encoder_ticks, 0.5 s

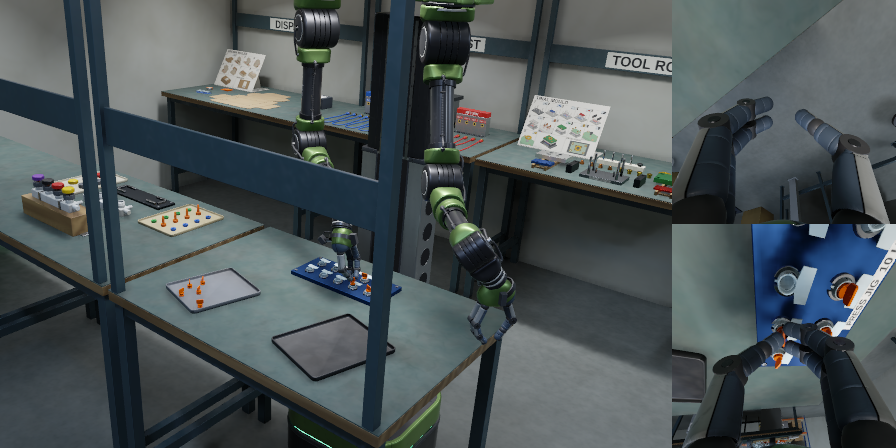R joints -58 -12 97 -22 -53 -119, 279 96 876, -12 23 -97, -98 -19 8, 0, tips 0 -8 145, 12 8 147, -12 6 147. L joints 42 14 74 -40 -93 -83, 379 580 912, 0 0 -100, -75 66 0, 24, tips 0 21 145, 12 -20 147, -12 -20 146. Torso joints 800. Base. Camera 1707 1076 1727, -75 -55 -37, -60 80 4
1386,1910,3148,1796,1450,698,0,0,-8,145,12,8,147,-12,6,147,2522,2207,2889,1597,995,1102,24,0,21,145,12,-20,147,-12,-20,146,800,0,0,2048

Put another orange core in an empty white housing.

1355,1949,3113,1756,1379,701,0,0,-2,143,12,3,145,-12,2,145,2522,2207,2887,1597,995,1102,24,0,20,145,12,-21,147,-12,-19,146,800,0,0,2048
